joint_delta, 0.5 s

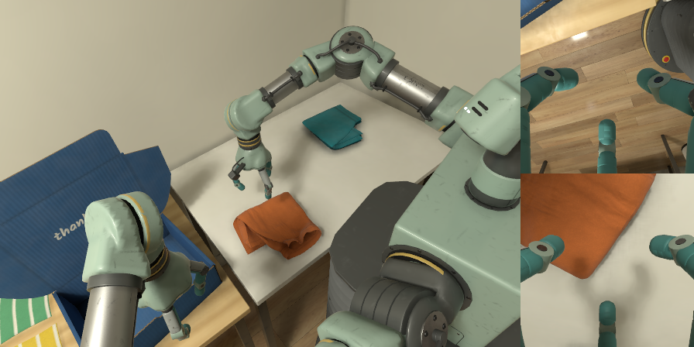R joints 112 2 -119 78 146 -83 105, 511 30 120, -5 1 -100, 95 -29 -5, 83, tips 0 -50 147, 43 25 146, -43 25 147. L joints 145 76 -120 121 -115 132 -94, 330 401 250, 0 -1 -100, 0 -100 1, 59, tips 0 38 147, 33 -19 147, -33 -19 147. Torso joints 276. Base. Camera 30 429 785, 54 -46 -71, -73 -68 -11

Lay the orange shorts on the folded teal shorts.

R496501499501495504499499t500500500i500500500m501499500 L500500500500500500500501t500500500i499500500m500500500 B500500500
